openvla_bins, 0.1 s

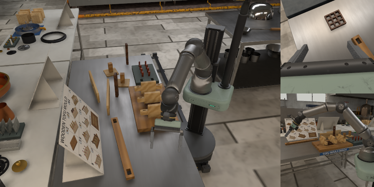R 111 236 1000, -9 100 -1, -99 -9 14, 110. Base. Camera 969, -1 -79 -61

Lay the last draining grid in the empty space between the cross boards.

129 146 116 122 130 131 255 128 128 128
